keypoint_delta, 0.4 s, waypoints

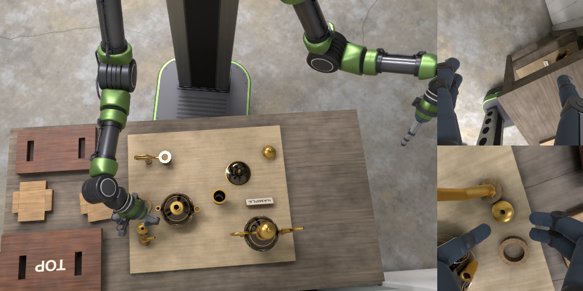R -220 1334 111, 1 96 -27, -98 5 17, 46, tips 0 -32 130, 12 31 130, -12 31 130. L 649 1225 420, 11 99 -6, -49 0 -87, 126, tips 0 75 145, 12 -74 147, -12 -74 147. Base. Camera 1388, 3 96 27, 100 -3 0

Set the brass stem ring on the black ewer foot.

R515530463501511547491504541t500499501i500500500m500500500 L500500499 B499500500
